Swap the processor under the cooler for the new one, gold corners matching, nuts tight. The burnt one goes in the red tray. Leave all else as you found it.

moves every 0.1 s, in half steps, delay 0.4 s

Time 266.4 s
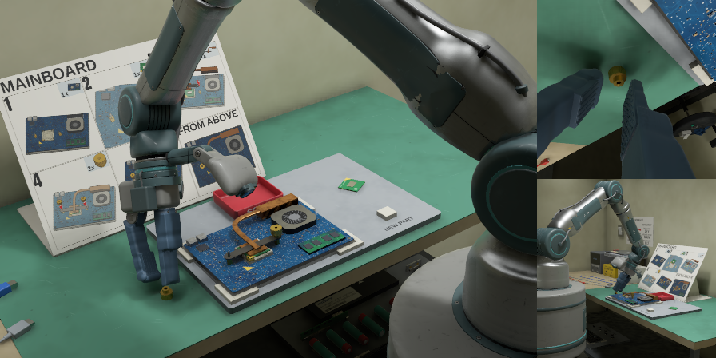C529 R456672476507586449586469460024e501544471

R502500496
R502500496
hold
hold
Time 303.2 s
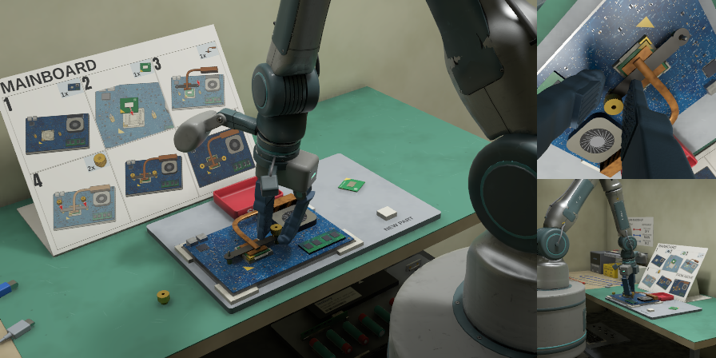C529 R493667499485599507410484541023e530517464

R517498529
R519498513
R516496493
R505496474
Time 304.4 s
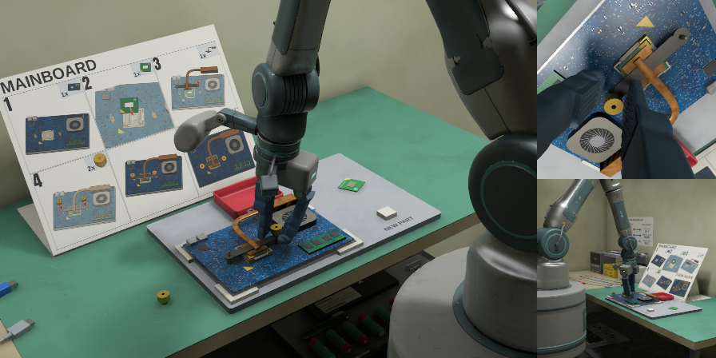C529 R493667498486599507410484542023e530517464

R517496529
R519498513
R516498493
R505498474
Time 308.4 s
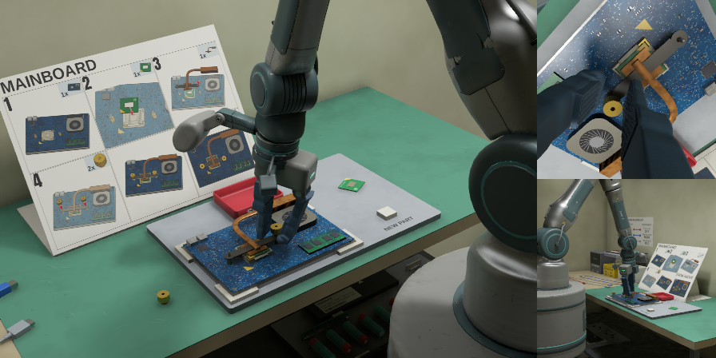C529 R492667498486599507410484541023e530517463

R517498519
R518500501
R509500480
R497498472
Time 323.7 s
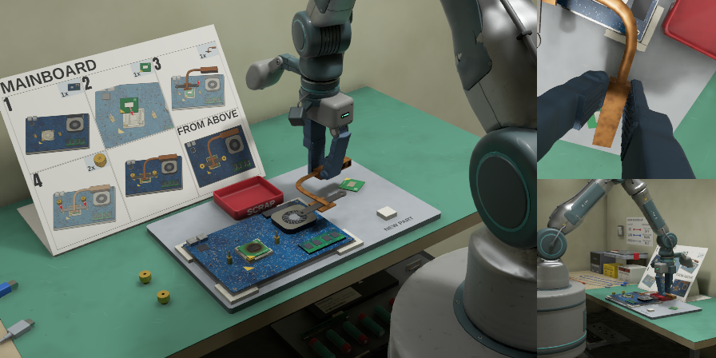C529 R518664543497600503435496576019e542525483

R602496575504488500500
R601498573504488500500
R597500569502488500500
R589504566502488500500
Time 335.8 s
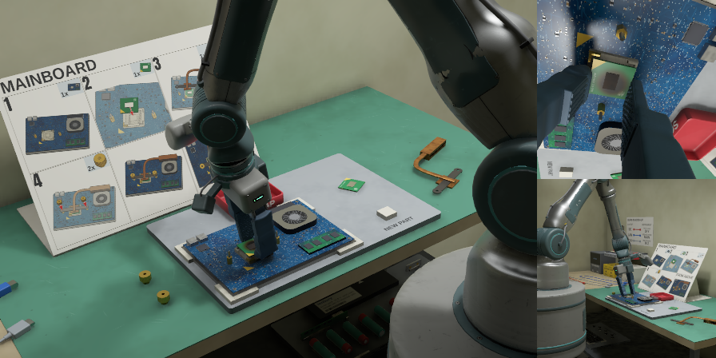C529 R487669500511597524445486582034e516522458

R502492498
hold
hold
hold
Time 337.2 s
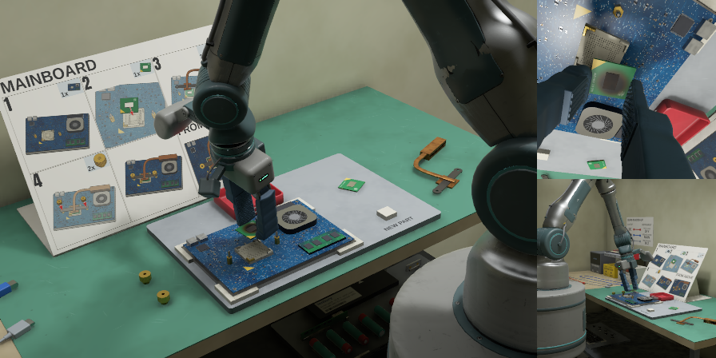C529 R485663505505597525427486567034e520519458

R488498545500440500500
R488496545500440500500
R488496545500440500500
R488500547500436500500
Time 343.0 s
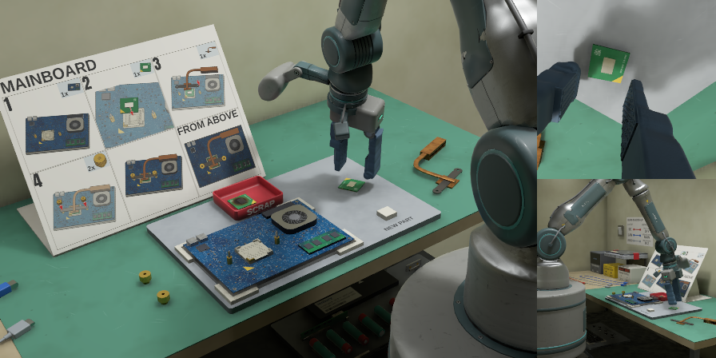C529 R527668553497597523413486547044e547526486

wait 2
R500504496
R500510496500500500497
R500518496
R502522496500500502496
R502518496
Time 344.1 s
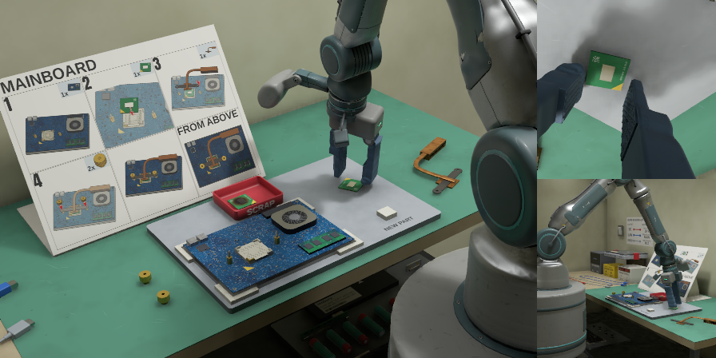C529 R527671552497597523413486547040e546528488

R502500498
hold
R500502498
hold
R500502500
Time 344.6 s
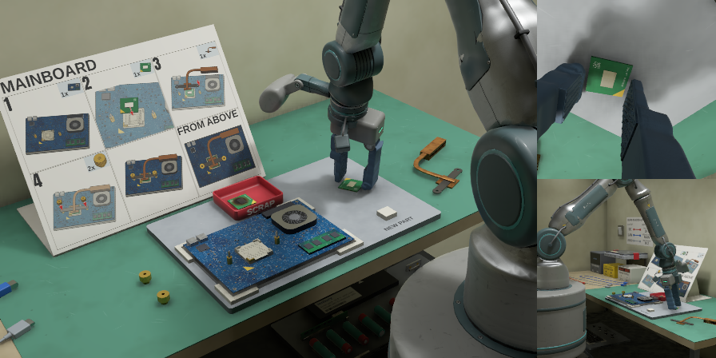C529 R527673552496597523413485547040e546529489

R500498498
hold
hold
hold
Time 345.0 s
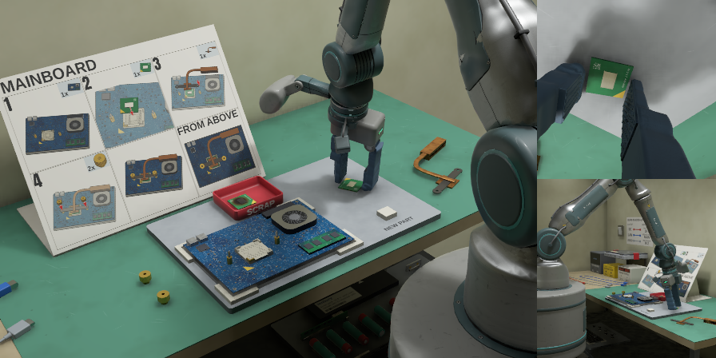C529 R527673552496597523413485547041e546529489

hold
hold
R502500498502500500500
R504502498502500498495
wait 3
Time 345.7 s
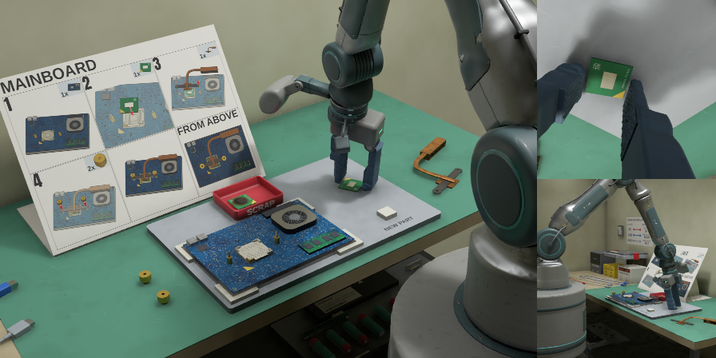C529 R527673552496597523413485547040e546529489

hold
hold
R500500498500500502490
R500500498500500502490
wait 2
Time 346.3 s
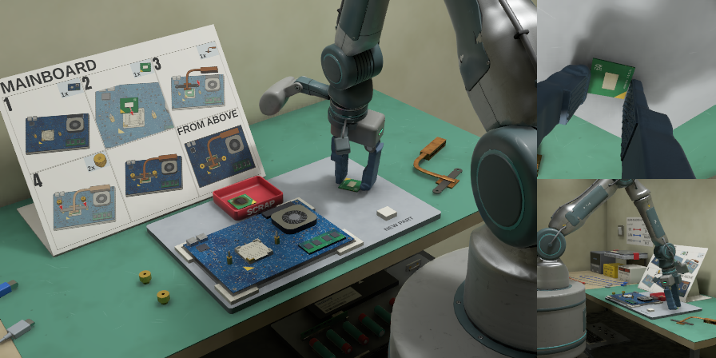C529 R528674552497597524413486547036e545529489

hold
R502498500502498500504
R502496500
R502494500
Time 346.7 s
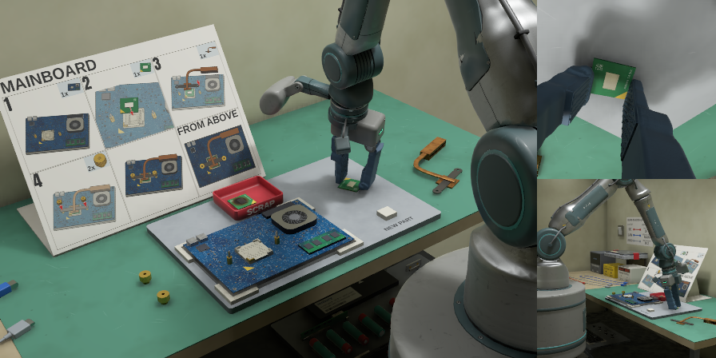C529 R527674552497597523413486547032e546529489

R500492498
R500490496
R500488496
R500486498
R500484498
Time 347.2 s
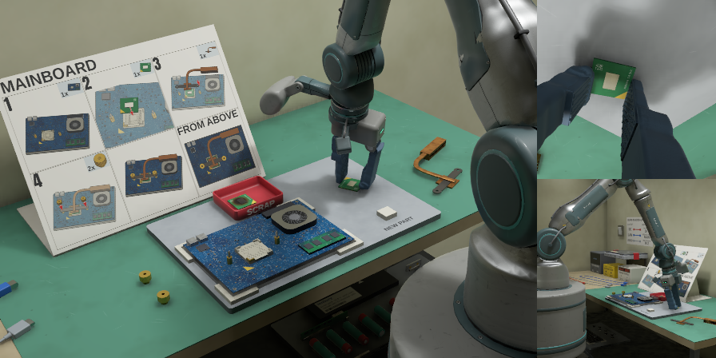C529 R528674552497597524412486546032e546529489

R500482498
R500484498
R500488500
hold
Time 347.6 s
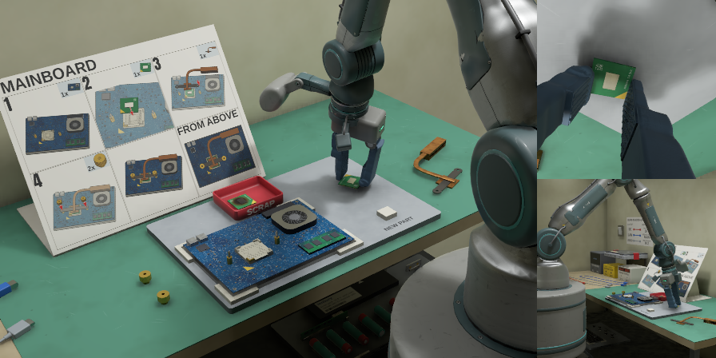C529 R528672552497597524412485546032e546528488

R502498498
hold
hold
R500492498
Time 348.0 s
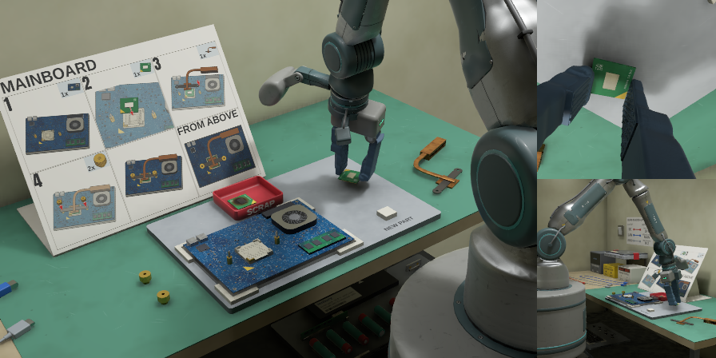C529 R527669552497597524412486546032e546526486

R500486498
R500478498
R500472496
R495470490500488500500
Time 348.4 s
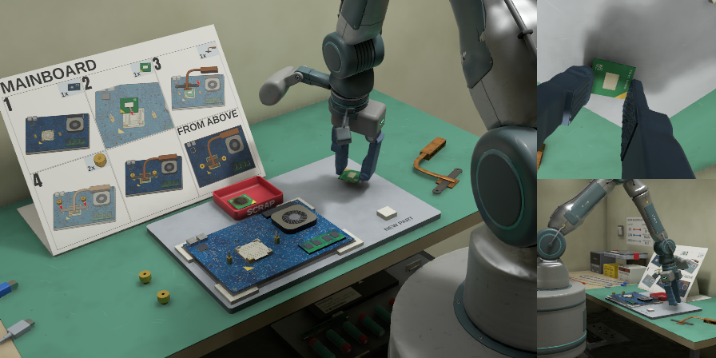C529 R528669552497597524412486546032e547526486

R485474477500474500500
R472480459500450500500
R463488442498432500500
R457494434498422500500
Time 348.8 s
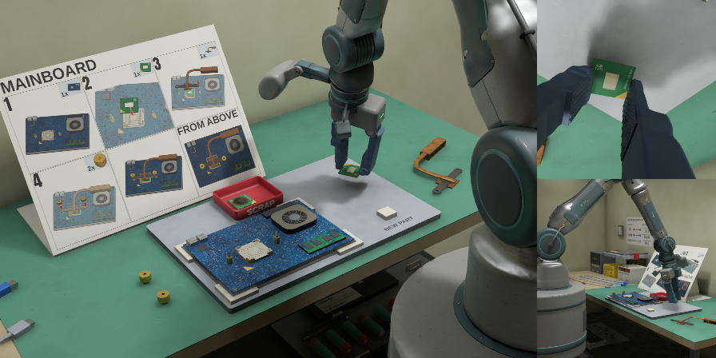C529 R528665552497597524412486546033e547524484

R455498432498418502500
R453498430500416502500
R450496421500406502500
R446498411500396500500
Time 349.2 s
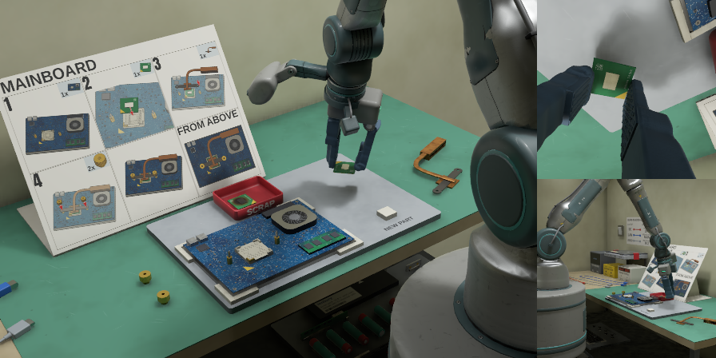C529 R522662544490597522402486516032e547520479

R443498405498390500500
R443498405498388500500
R445498405498388500500
R447498403498388500500
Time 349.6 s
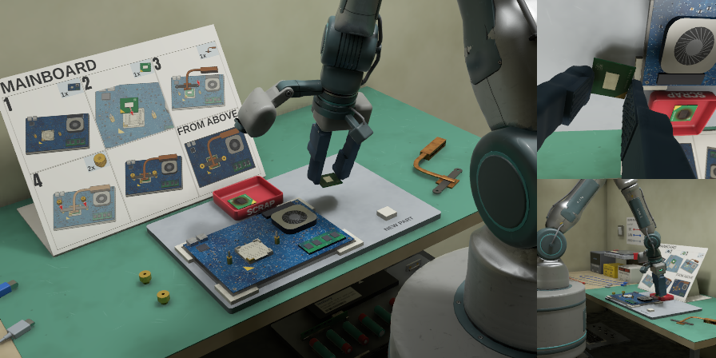C529 R514662532480597514407486465032e546518475

R447498403500388500500
R450500409500394500500
R458510424498410500500
R471516442498432500500
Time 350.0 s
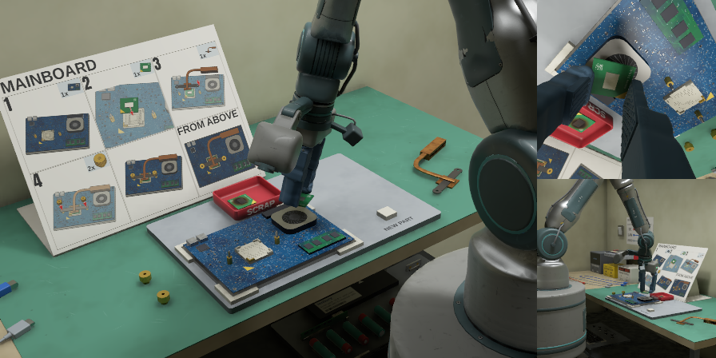C529 R501661511477597494467487406032e540517472

R484520465498460500500
R495516484500482502500
R500510494
hold
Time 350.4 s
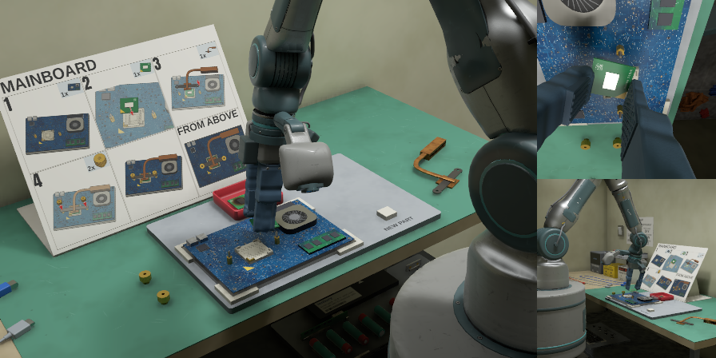C529 R491662494487597480539487409032e531519467

hold
R502500500500500498500
R502506500
R502510500
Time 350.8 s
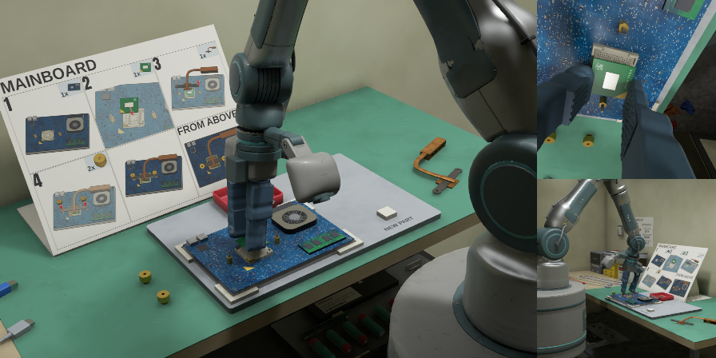C529 R488666489491597477556486418032e526521468

R504510498
R504508498502500500500
R504506498
R502502498
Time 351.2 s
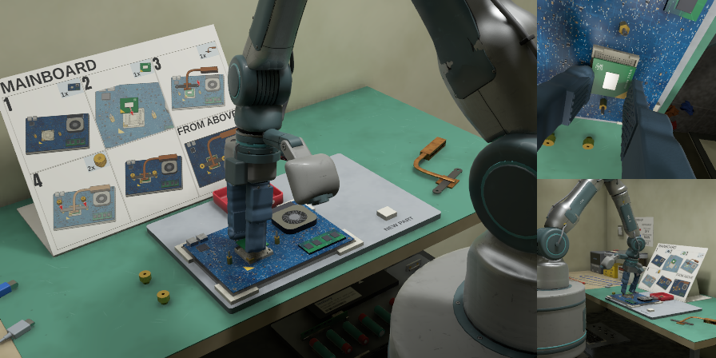C529 R488667489492597477555486418032e525522468

R502500498
hold
hold
hold
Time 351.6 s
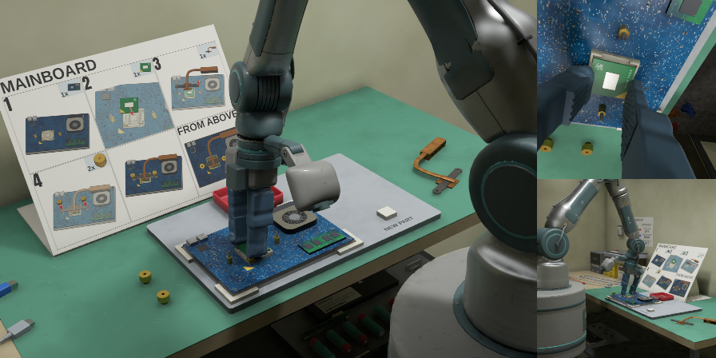C529 R488669489492597478555486418032e524523469

R502498500500500500512
hold
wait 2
R502496498
R502496496
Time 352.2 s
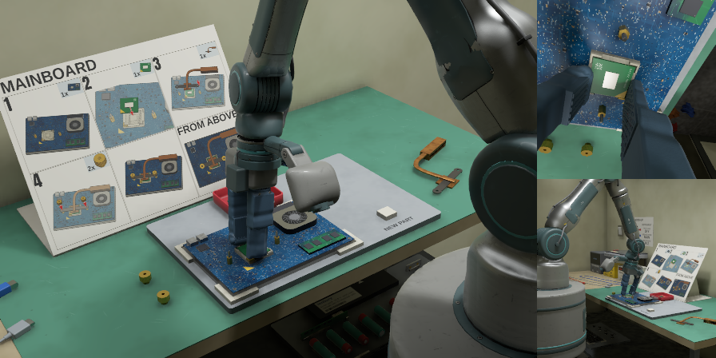C529 R488669489492597478555486418040e524523469

R504490496
R504484496
R502478498
R502476498
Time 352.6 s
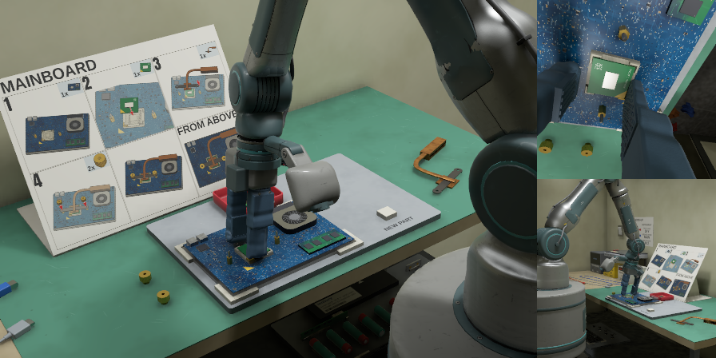C529 R488669489492597478555486418045e524523469

R502480498
R502488498
hold
hold
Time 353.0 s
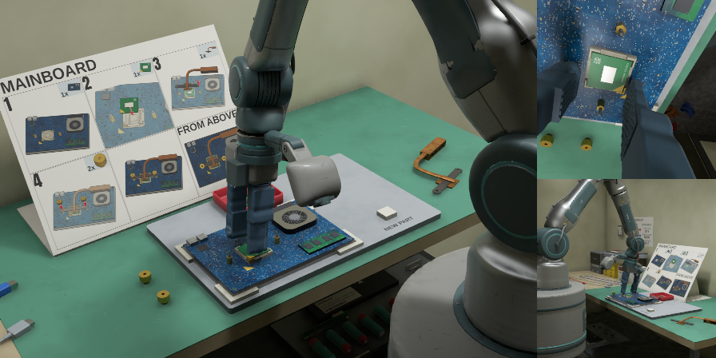C529 R488667489492597478555486418045e525521468

hold
R502494498
R502488498
R504482500
R508476504500504500500
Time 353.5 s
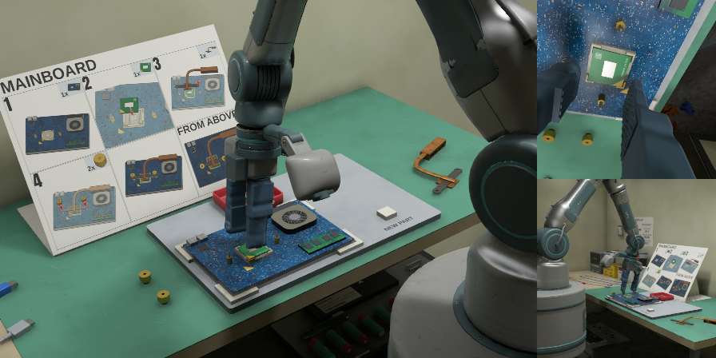C529 R488665489492597478555486418045e527520467

R519476519500516500500
R534480538502534500497
R555488565502554498500
R570494584504572496497
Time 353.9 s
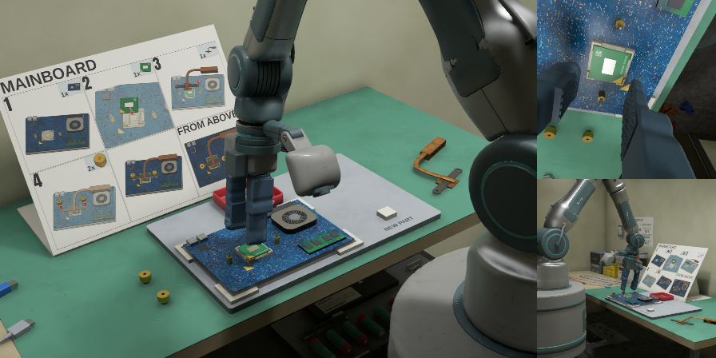C529 R489663489492597478555486418045e527519466

R581498594504582494500
R585498598504586492500
R585498598502586492500
R585498600502586492497
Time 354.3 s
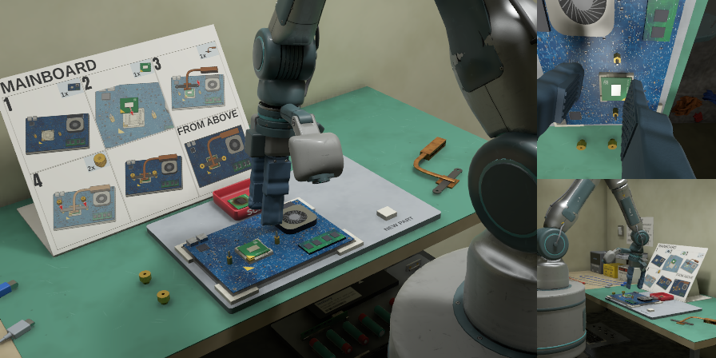C529 R497659499487598482530487405041e534517467

R585498598500586492500
R587498598500586492500
R587498598500586492500
R587498598498586492497
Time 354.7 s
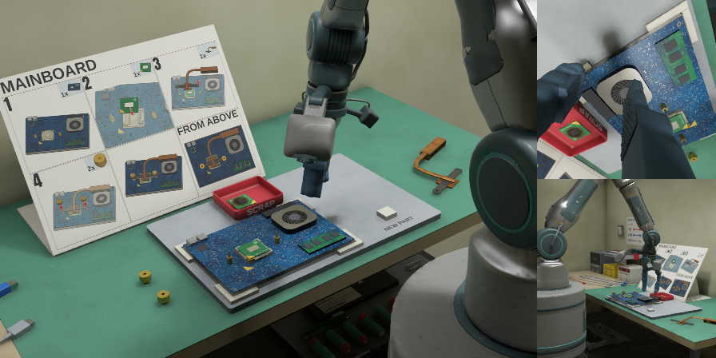C529 R513660519484598493470488406038e544517473

R585498598498586494500
R585498598498586494500
R585498596496586494500
R585498596496586496496
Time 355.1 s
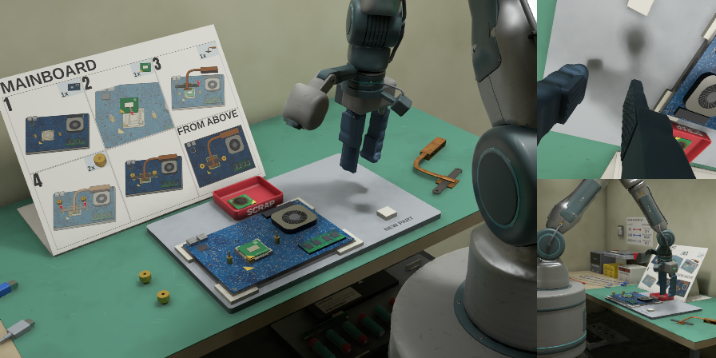C529 R531659539487599501420490441035e553520480

R585500596496586498500
R582500592496582498500
R568512577496570498500
R551524559496554498500
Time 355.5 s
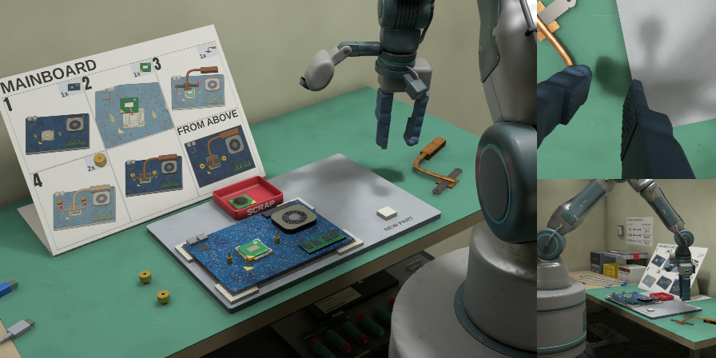C529 R547659556492600503401492490035e560526489

R528540533498532498500
R511548515500514498500
R502542502
R500528500
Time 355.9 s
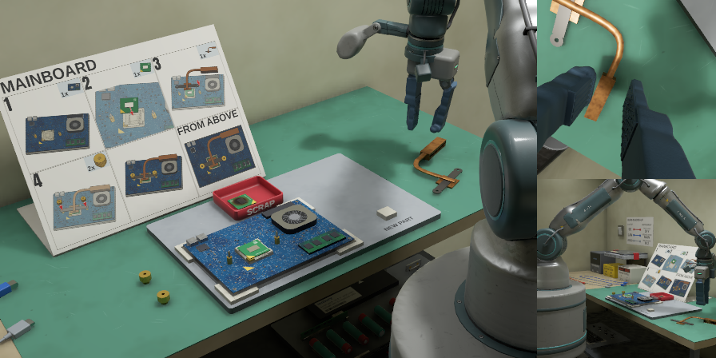C529 R563660575495600503411494546031e568535498

R498512498
R498504498
hold
hold
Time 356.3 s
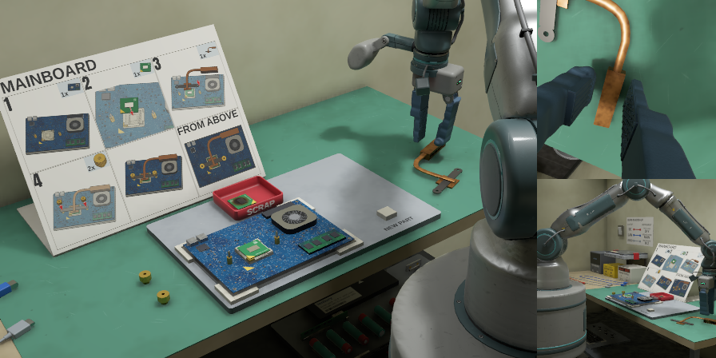C529 R567670580496600502419495559031e570544504

hold
hold
R498496496
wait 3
R498502498502500502497
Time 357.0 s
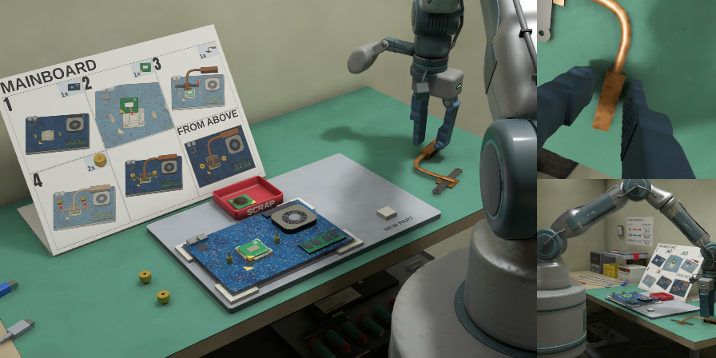C529 R567672580496600502419495559031e570545505

R498506498502500502496
R500512496502500502500
R502516496502500502500
R502518496502502502500
R500516498
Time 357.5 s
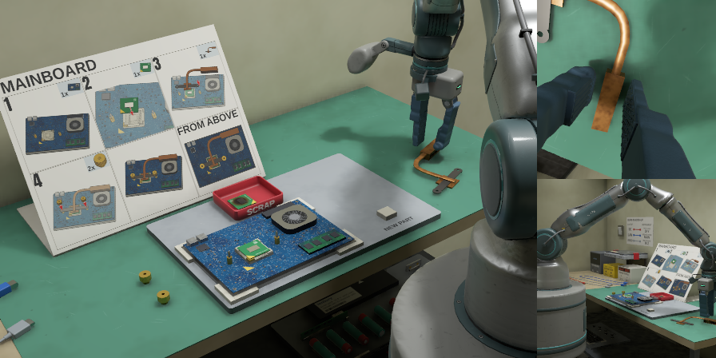C529 R567672579495600503419495559031e570545505

R500510496
R500506496500500500495
R500502496
R500502498
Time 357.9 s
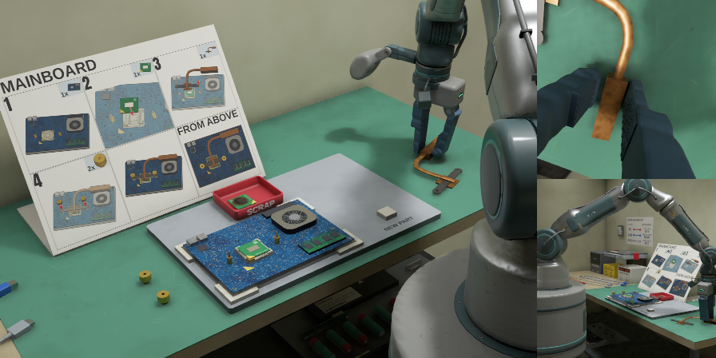C529 R568676579494600504420493559027e570546506

hold
R500498498502500500496
hold
hold
